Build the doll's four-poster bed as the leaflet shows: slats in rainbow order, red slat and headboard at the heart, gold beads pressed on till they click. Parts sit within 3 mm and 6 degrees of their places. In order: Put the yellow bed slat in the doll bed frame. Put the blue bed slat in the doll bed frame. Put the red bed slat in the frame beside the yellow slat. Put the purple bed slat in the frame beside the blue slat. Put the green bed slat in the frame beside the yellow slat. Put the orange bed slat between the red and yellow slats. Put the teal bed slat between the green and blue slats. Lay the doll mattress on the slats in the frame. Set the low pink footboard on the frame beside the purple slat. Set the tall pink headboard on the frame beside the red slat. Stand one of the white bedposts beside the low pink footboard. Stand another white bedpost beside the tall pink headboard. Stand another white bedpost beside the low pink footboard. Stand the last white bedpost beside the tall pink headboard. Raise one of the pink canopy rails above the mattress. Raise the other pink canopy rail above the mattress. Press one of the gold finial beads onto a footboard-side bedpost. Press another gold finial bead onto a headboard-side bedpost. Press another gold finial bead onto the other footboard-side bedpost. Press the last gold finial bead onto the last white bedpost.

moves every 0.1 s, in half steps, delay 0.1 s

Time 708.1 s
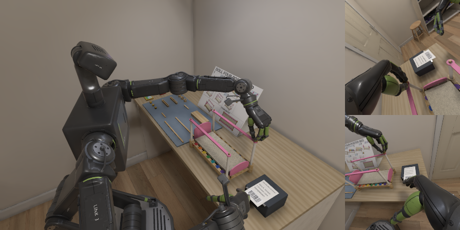C535 R531665363466565568594518530096t515488623i521606624m504606625r487607622l472604602e453631293 L575655423501600496445504584003t515462624i523447624m506441626r490459560l479459554e496615479

Lt500491497m500508496r500499498l500499498
Lr500499498
Li500501500r500499498l500499498
Lt499491497r500499498
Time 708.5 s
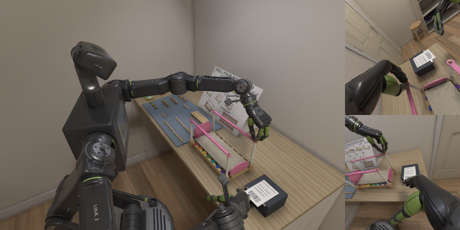C535 R531665363466565568594518530096t515488623i521606624m504606625r487607622l472604602e453631293 L575655423501600496445504584002t516461624i523448624m506441626r490458558l478459552e496615479

hold
hold
hold
L497500501t499493498m500507497
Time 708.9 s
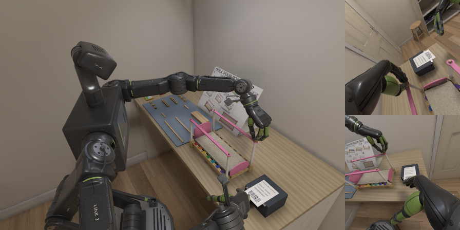C535 R531665363466565568594518530096t515488623i521606624m504606625r487607622l472604602e453631293 L575655423501600496445504584002t516461624i523448624m506441626r490457556l478458551e496615479

L498504499t499495499i499500500m500505498
Lt500498499i500499500m500502499
Lt500501500m500499500
Lt500503500i501497500m500497500
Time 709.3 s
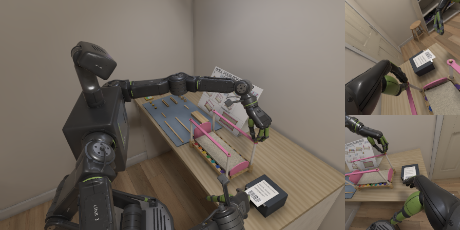C535 R531665363466565568594518530096t515488623i521606624m504606625r487607622l472604602e453631293 L575656423501600496445504584003t515462624i523447624m506440626r490457556l478458551e496615478

Lt500505500i500495500m500495500
Lt500510500i500489501m500491500r500502503l501502504
Lt500508500i500490501m500495499r500503504l500501503
L497498501i500492501m500498499r500501505l501502506
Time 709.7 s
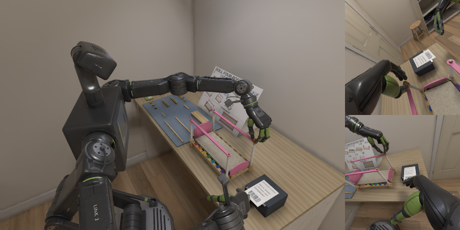C535 R531665363466565568594518530096t515488623i521606624m504606625r487607622l472604602e453631293 L575656423501600496445504584018t515469624i523439625m507433626r490458558l478459553e496615478

Lr500501503l500501503
Lm500501500l500500503
Lr500500502l500500502
Lr500500502
Lr500500502
Lr500500502l501500501
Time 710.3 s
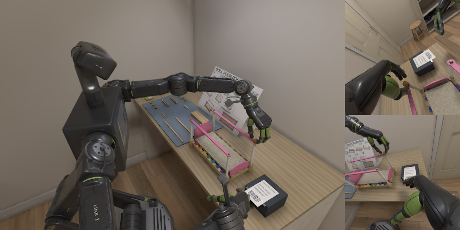C535 R531665363466565568594518530096t515488623i521606624m504606625r487607622l472604602e453631293 L575656423501600496445504584024t515473624i523434625m506434625r490459563l478460558e496615478

Lr500500502
L496494503r500500502
L496474503l500501501
L494454506e496470495
L479454523500498500500
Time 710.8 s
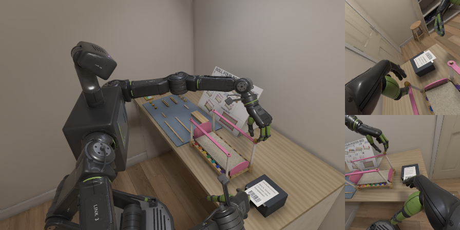C535 R531665363466565568594518530096t515488623i521606624m504606625r487607622l472604602e453631293 L575653423501600496445504584024t515473624i523434625m506434625r490460566l479461559e496614477

L462468545501494498500
L446494567498492499500
L437512575497492501500
L433522578499492502500e457500613
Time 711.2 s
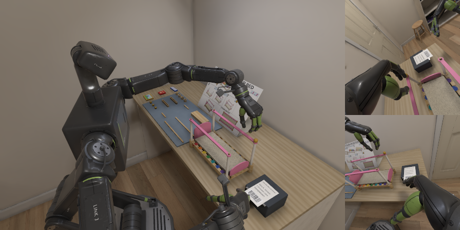C535 R531665363466565568594518530096t515488623i521606624m504606625r487607622l472604602e453630293 L566649434502600496441504581024t515473624i523434625m506434625r490460566l479461560e493609495

L432526577500492500500e451498603
L432526577500492500500e447502594
L431526579499492502500e441508589
L432524580499492502500e435508583
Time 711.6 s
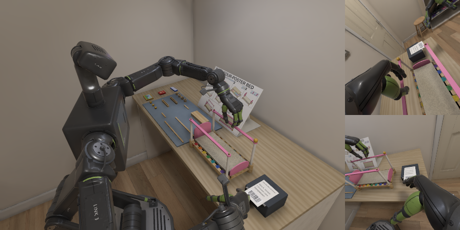C535 R531665363466565568594518530096t515488623i521606624m504606625r487607622l472604602e453631293 L552655451503600497436505577024t515473624i523434625m506434625r490460566l479461560e482609520

L432526581499490502500
L432524580500490500500
L432526580502492501500
L433524578499492502500
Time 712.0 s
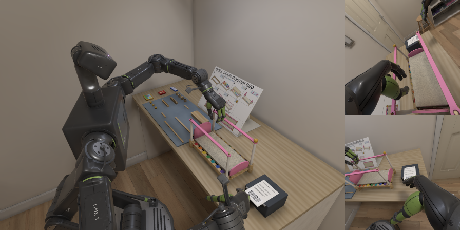C535 R531665363466565568594518530096t515488623i521606624m504606625r487607622l472604602e453631293 L537661468503600497430505572024t515473624i523434625m506434625r490460566l479461560e467611538

L434524581499492502500
L434526581500492500500e413514544
L432526580502490501500
L431526579501490503500
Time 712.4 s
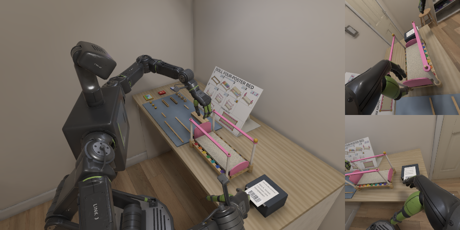C535 R531665363466565568594518530096t515488623i521606624m504606625r487607622l472604602e453631293 L523667486504600496426505567024t515473624i523434625m506434625r490460566l479461560e448615550

L432526580499492502500
L432526580500492500500
L432526580500490500500
L432526580499490502500
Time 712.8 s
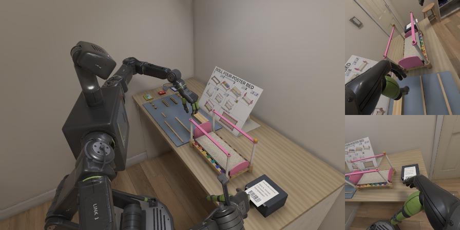C535 R531665363466565568594518530096t515488623i521606624m504606625r487607622l472604602e454631293 L508673504504600497421505561024t515473624i523434625m506434625r490460566l479461560e425620556

L433524578501492503500
L432526580502492501500
L433526578500490500500e410512481
L433526578499490502500e418516479
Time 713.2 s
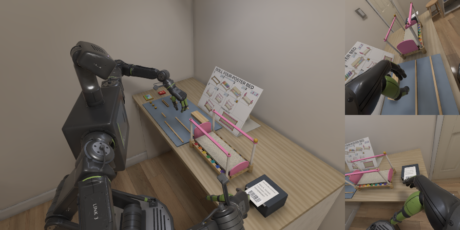C535 R531664363466565568594518530096t515488623i521606624m504606625r487607622l472604602e454631293 L493679521504600497417505555024t515473624i523434625m506434625r490460566l479461560e403622555

L433526578501490503500
L433526578502492501500
L432526580500492500500
L435526579500490500500
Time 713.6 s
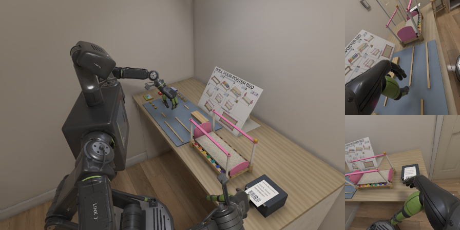C535 R530664363466565568594518530096t515488623i521606624m504606625r487607622l472604602e454631293 L478685538504600497413505549024t515473624i523434625m506434625r490460566l479461560e386625550

L435526579501490503500e452512475
L433526578501490503500e462514477
L433526578500490500500e468518479
L434526576500492500500
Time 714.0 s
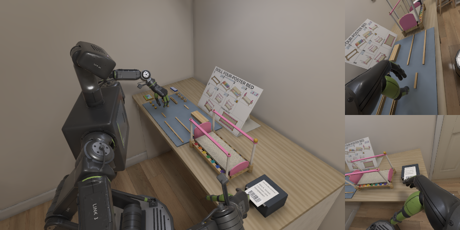C535 R530665363466565568594518530096t515488623i521606624m504606625r487607622l472604602e454631293 L464691556504600497410505542024t515473624i523434625m506434625r490460566l479461560e375627544

L441524573500492500500
L456526553501494503500
L474526531501496503500
L490518515
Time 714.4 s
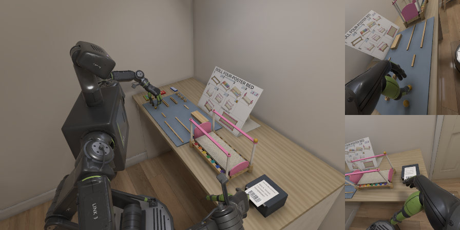C535 R530664363466565568594518530096t515488623i521606624m504606625r487607622l472604602e454631293 L452697569504600497408505538024t515473624i523434625m506434625r490460566l479461560e371631541

hold
hold
L501498498
hold
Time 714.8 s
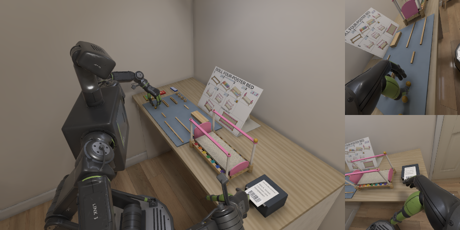C535 R530664363466565568594518530096t515488623i521606624m504606625r487607622l472604602e454631293 L451698571504600497407505537024t515473624i523434625m506434625r490460566l479461560e372631542

hold
L503498499
L504498497
L504498497
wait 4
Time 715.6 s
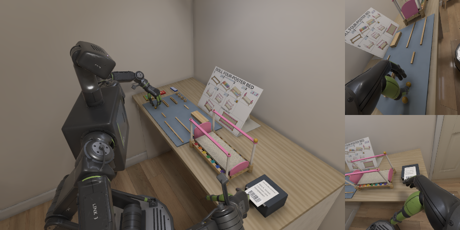C535 R530664363466565568594518530096t515488623i521606624m504606625r487607622l472604602e454631293 L452698570504600497407505537024t515473624i523434625m506434625r490460566l479461560e372631542

hold
L501512498
L500522496
L501522498503500499500
L500518500
